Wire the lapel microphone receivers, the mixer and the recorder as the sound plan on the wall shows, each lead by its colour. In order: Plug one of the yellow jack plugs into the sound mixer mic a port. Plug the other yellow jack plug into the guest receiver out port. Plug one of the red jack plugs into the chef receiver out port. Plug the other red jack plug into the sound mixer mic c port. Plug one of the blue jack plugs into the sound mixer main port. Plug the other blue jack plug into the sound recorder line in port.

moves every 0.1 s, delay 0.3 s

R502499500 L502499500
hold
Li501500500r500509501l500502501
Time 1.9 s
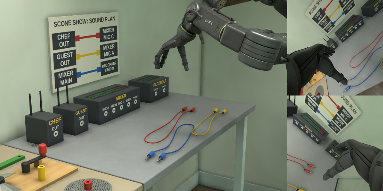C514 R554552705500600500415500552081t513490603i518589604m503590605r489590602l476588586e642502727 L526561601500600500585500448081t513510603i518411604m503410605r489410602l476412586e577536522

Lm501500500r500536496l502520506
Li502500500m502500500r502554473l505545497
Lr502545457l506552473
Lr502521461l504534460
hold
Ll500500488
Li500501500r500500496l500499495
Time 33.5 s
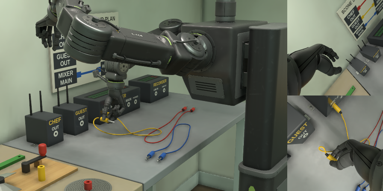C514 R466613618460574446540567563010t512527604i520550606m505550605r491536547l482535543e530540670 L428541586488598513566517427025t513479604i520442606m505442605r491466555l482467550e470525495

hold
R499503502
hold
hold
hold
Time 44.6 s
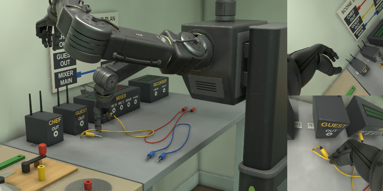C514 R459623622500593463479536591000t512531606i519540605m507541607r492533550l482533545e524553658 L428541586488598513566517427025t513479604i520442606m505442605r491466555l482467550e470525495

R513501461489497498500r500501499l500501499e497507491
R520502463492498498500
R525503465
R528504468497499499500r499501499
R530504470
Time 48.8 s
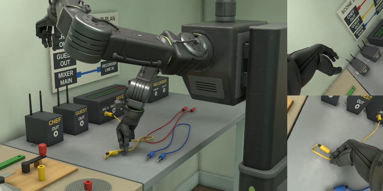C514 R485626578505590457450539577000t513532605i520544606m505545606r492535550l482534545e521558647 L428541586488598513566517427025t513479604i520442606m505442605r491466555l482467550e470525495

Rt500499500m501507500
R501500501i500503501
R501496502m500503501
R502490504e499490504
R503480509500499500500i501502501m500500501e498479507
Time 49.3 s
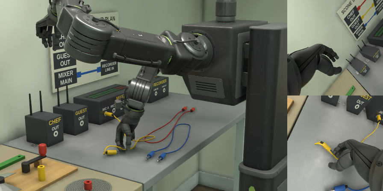C514 R485625578505590457450539577027t513520604i519559604m506560604r492534555l482533550e521558647 L428541586488598513566517427025t513479604i520442606m505442605r491466555l482467550e470525495

R504472515501499499500i501499501m500497501e499470513
R506471519502498498500i500497500m500496500e501470516
R506474521502498497500e502472515
R506481518502498497500e503478514
R504487513
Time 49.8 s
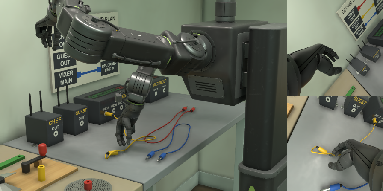C514 R486619581506591458450539577028t513521604i520561606m506561605r492534555l482533550e521553649 L428541586488598513566517427025t513479604i520442606m505442605r491466555l482467550e470525495

R503492507
R502496504
hold
hold
hold
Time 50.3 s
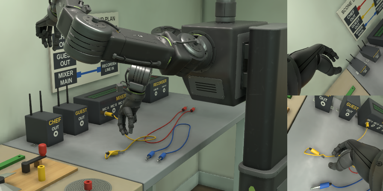C514 R487613587509591460449539577026t513521604i520558605m506559605r492534555l482533550e522545654 L428541586488598513566517427025t513479604i520442606m505442605r491466555l482467550e470525495

hold
R503495507501499500500
R506490516502498501500e504488512
R511480533504496502500e512475526
R515472548506494503500e519457534
R518464560508492503500e527435535
R520460567509491503500e537419534
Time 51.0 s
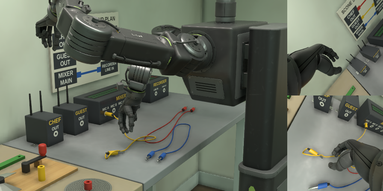C514 R488612589509591461449538577026t513521604i520558605m506559605r492534555l482533550e523544656 L428541586488598513566517427025t513479604i520442606m505442605r491466555l482467550e470525496

R521458570509491503500e545425533
R522457571509491504500e554445541
R522457571509491504500e561463547
R523457572509491504500e568474547
R523458572509491504500e574479544
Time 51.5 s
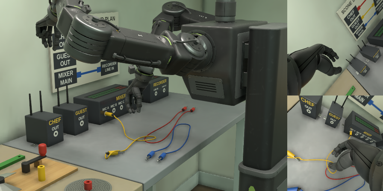C514 R494600611508595471439528574026t513521604i520558605m506559605r492534555l482533550e534520669 L428541586488598513566517427025t513479604i520442606m505442605r491466555l482467550e470525495

R523458572509491505500e579484539
R522458571509491505500e583490534
R522457571509491505500e585497529
R522457571509491505500e585505523
R523458572509491506500e584513518
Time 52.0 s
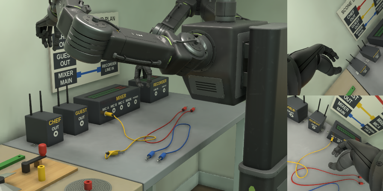C514 R503583639505598482429516569026t513521604i520558605m506559605r492534555l482533550e561508687 L428541586488598513566517427025t513479604i520442606m505442605r491466555l482467550e470525495

R523459572508492506500e581520513
R523459572508492506500e575525508
R523458572508492506500e567528503
R522458572508492507500e558530500
R522459571508492507500e548527497
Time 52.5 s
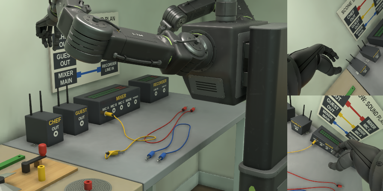C514 R511567667499600494421503561026t513521604i520558605m506559605r492534555l482533550e594510696 L428541586488598513566517427025t513479604i520442606m505442605r491466555l482467550e470525495

R522461568508492507500
R520465561507493506500
R517470552506494505500
R513478538504496504500
R509485526503497503500
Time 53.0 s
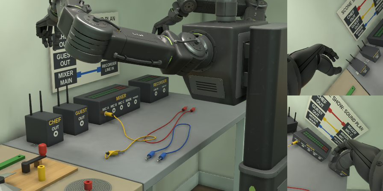C514 R519551695490599503415490551026t513521604i520558605m506559605r492534555l482533550e618521695 L428541586488598513566517427025t513479604i520442606m505442605r491466555l482467550e470525495

R505491514
hold
hold
hold
hold
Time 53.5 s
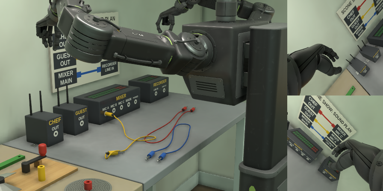C514 R524542711485599507412483545026t513521604i520558605m506559605r492534555l482533550e623526694 L428541587488598513566517427025t513479604i520442606m505442605r491466555l482467550e470525495

hold
hold
hold
R501499498
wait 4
B500494499
B499483496
B498470493
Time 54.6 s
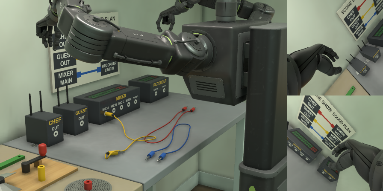C514 R524541711484598508412483545026t513521604i520558605m506559605r492534555l482533550e623526694 L428541586488598513566517427025t513479604i520442606m505442605r491466555l482467550e470525495

B498460491
B497451489
B496444488
B496439487
B497438487
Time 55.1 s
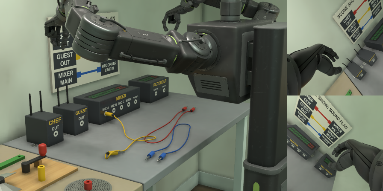C514 R533541720485598509413483546026t513521604i520558605m506559605r492533555l482533550e633526702 L435541597488598513565518426025t513479604i520442606m505442605r491466555l482467550e476525506

B496439486
B496443487
B497449489
B498457491
B498467493
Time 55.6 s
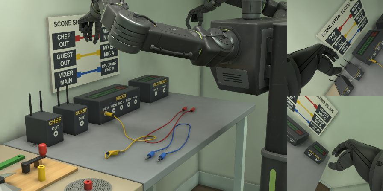C514 R562542746485598509416483551026t513521604i520558605m506559605r492534555l482533550e660526723 L458541628489598513561517423025t513479604i520442606m505442605r491466555l482467550e494525534

B499479495
hold
hold
hold
hold
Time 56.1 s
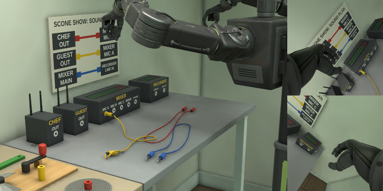C514 R582542763485598509417482553026t513521604i520558605m506559605r492534555l482533550e678526736 L474541648489598513559517421025t513479604i520442606m505442605r491466555l482467550e506525552

hold
hold
hold
hold
hold
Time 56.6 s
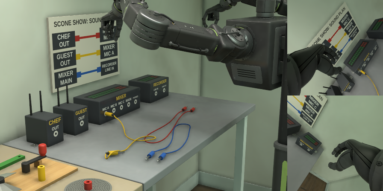C514 R581541762485598510417483553026t513521604i520558605m506559605r492534555l482533550e678526736 L473541647489598514559517421025t513479604i520442606m505442605r491466555l482467550e506525553

hold
hold
hold
L501505493
L501513485499500499500
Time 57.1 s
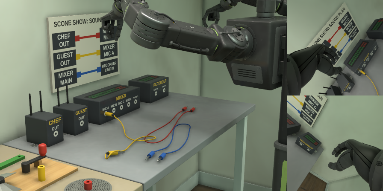C514 R581541762485598509417483553026t513521604i520558605m506559605r492534555l482533550e678526736 L473541647489598514559517421025t513479604i520442606m505442605r491466555l482467550e506525553

L501527470499501499500
L501540456498501498500
L502550445498502497500
L502555440498502497500
L502557438497502497500
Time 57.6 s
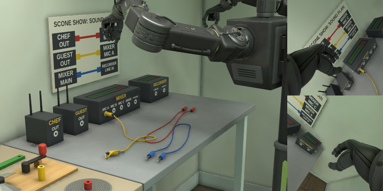C514 R581542762485598509417483553026t513521604i520558605m506559605r492534555l482533550e678526736 L473544644490599513559517421025t513479604i520442606m505442605r491466555l482467550e508529550

L502558438497502497500e543553468
L502559438497501497500
L503559438497501496500
L503559438497501496500
L503559437496502497500e548533484
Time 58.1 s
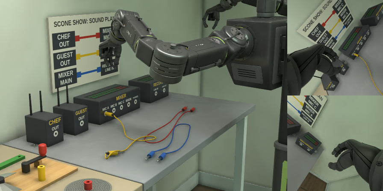C514 R581541762485598509417483553026t513521604i520558605m506559605r492534555l482533550e678526736 L473565621493599511557513419025t513479604i520442606m505442605r491466555l482467550e521549534

L503559437496502497500e545529488
L502559437497502497500e541525492
L502560440497501497500e536519494
L502560445497501497500e529516497
L502557457496501497500e520513499
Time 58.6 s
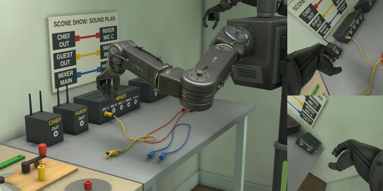C514 R581541762485598509417483553026t513521604i520558605m506559605r492534555l482533550e678526736 L473589597498600507556507418025t513479604i520442606m505442605r491466555l482467550e539565526

L502551470
L501540483497501499500
L501529492498501499500
L501517497
hold
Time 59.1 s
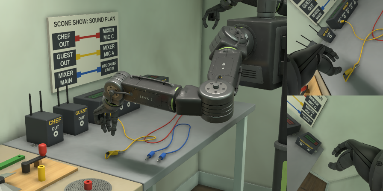C514 R581541762485598509417483553026t513521604i520558605m506559605r492533555l482533550e678526736 L473612577502600504555502416025t513479604i520442606m505442605r491466555l482467550e550571524

hold
L501500499
hold
hold
hold
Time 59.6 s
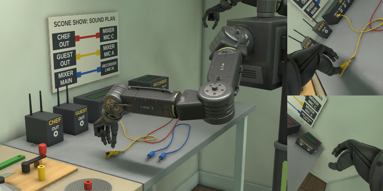C514 R581541762485598509417483553026t513521604i520558605m506559605r492534555l482533550e678526736 L473620575503600502554500416025t513479604i520442606m505442605r491466555l482467550e550572525

hold
hold
L500500499
hold
hold
L501499500
L501499500
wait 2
L501501501499499502500
L500503504498499504500
L500506507496499507500
L500509508495498508500
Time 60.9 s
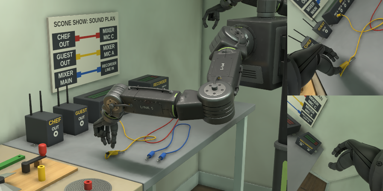C514 R581541762485598509417483553026t513521604i520558605m506559605r492534555l482533550e678526736 L473620575503600502554500416025t513479604i520442606m505442605r491466555l482467550e550572525

L501511506495498507500e506505501
L503513502496499505500
L504513498
L505513495499500502500
L505510495
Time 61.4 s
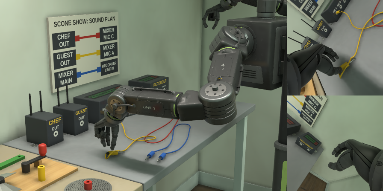C514 R581541762485598509417483553026t513521604i520558605m506559605r492533555l482533550e678526736 L473623577496600497556500417025t513479604i520442606m505442605r491466555l482467550e551573525

L504508496
hold
hold
hold
hold
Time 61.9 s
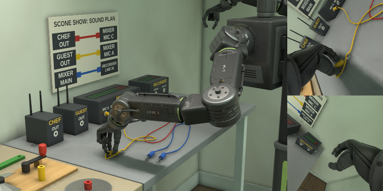C514 R581541762485598509417483553026t513521604i520558605m506559605r492534555l482533550e678526736 L474627576493600495556500417025t513479604i520442606m505442605r491466555l482467550e554574525

L502499499499500502500t500498500i500504499m500502500
L502498498498500504500t500496500i500506500m500504500
Lt500496500m500504500
Lt500496500i499504500m500504500
Lt500496500i499506500m500504500
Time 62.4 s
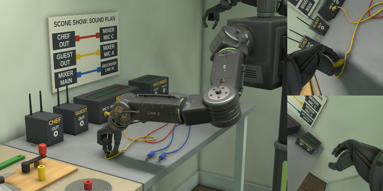C514 R581541762485598509417483553026t513521604i520558605m506559605r492533555l482533550e678526736 L474628576492600495556500417024t513479604i520443605m505442605r491466555l482467550e554574525

Lt500496500i500506500m500504500
Lt500501500i500502500m500504500
Li500500499m500505500
Lm500505500
Lt500496499i500504499m500500499
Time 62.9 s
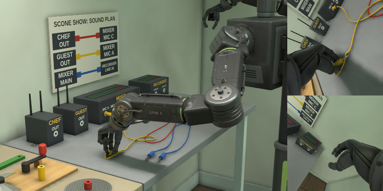C514 R581541762485598509417483553026t513521604i520558605m506559605r492533555l482533550e678526736 L474627575489599493556501417013t513475605i520450606m505449605r491466555l482467550e556574525

Lt501489498i499506499m500502498r500500499l500500499
L501499500t501484496i498509498m500504497r500500497l500500498
L499495502499500500500t501483495m500506497
L496492506499498499500i498509497l501500498
L489490514498489497500t502484495m499507497r500500498l501500498e481499504
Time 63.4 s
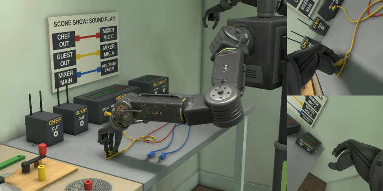C514 R581541762485598509417483553026t513521604i520558605m506559605r492534555l482533550e678526736 L474627575489599493556500417012t513475604i520451605m505451605r491466555l482467550e556574525

L482491522497477495500r500500498e470501508
L479491527496465493500r500500498l500500498e462504513
L479491529496457491500
L481489528497453490500i499509497r500500498l500500498e444473512
L483489527499451489500e430439513
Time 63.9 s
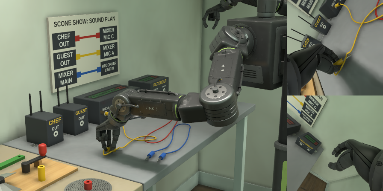C514 R581541762485598509417483553026t513521604i520558605m506559605r492534555l482533550e678526736 L472625579493599490563497423010t512474604i520452606m505451605r492466551l483467547e551574525

L485489527501451487500e425418519
L487489529503451486500r500499498l500499499e427420531
L488490532505451486500
L490491535506450486500
Re500499500 L492493536508450487500e459472542
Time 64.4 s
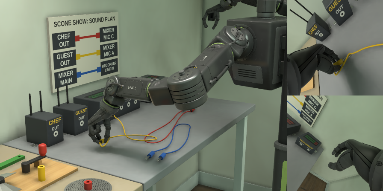C514 R581541762485598510417483553026t513521604i520558605m506559605r492534555l482533550e678526736 L465622590515598489594482473010t512474604i520452606m504451605r492467549l482467544e528561531

L494495536509450488500e467484538
L498497536510451489500e475494532
L500499537511453490500
L501499533510458492500
L501499529509464494500
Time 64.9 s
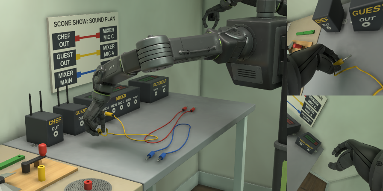C514 R581542762485598509417483553026t513521604i520558605m506559605r492534555l482533550e678526736 L462619603534593514587464534010t512474604i520452606m504451605r492466548l482466544e509542546

L501499521507473496500
L502499514505481498500
L501499508503489499500
hold
hold
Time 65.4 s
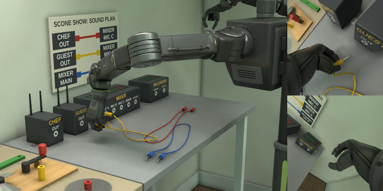C514 R581541762485598509417483553026t513521604i520558605m506559605r492534555l482533550e678526736 L461618617528586543553449568010t512474604i520452606m504451605r492466548l482466544e503541556

hold
hold
L499501501500499500500
L495503503500498501500
L489506507500497501500
L483507510500497501500
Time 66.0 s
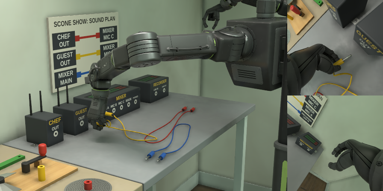C514 R581541762485598509417483553026t513521604i520558605m506559605r492534555l482533550e678526736 L461618619524585548546447571010t512474604i520452606m504451605r492466548l482466544e502541557

L481505511
L482503510
L486500508501499501500
L490499506
L493499504
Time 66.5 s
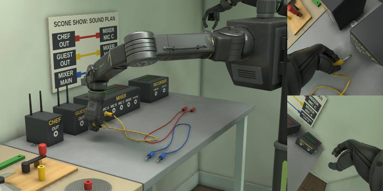C514 R581541762485598509417483553026t513521604i520558605m506559605r492533555l482533550e678526736 L457621622522585548544447573010t512474604i520452606m504451605r492466548l482466544e499541562

L495499503
L496499502
L497499502
hold
hold
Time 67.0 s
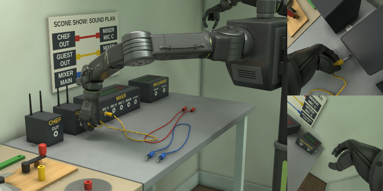C514 R581541762485598509417483553026t513521604i520558605m506559605r492534555l482533550e678526736 L452621625522584549544447573010t512474604i520452606m504451605r492466548l482466544e498541566

hold
hold
L500499501499501500500t504474489i497514494m500512494r500498500l500499500
L498498503t506463479i495521490m500518490
L496498505499503499500t506461477i495522489m499519489
L495497507l500500499
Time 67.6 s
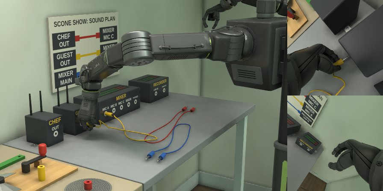C514 R581541762485598509417483553026t513521604i520558605m506559605r492534555l482533550e678526736 L451621626521584549544447573010t512474604i520452606m505451605r492466548l482466544e497541567

L493498507r500500499
L492498508500502500500i495523488
L490498509
L489498509
L489497509
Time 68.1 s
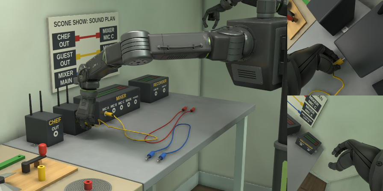C514 R581541762485598510417482553026t513521604i520558605m506559605r492534555l482533550e678526736 L450620627524585547545447572008t512472604i520452606m505451605r492464547l481465543e496541570

L489497509
L489497508
L490497508
hold
L497497504
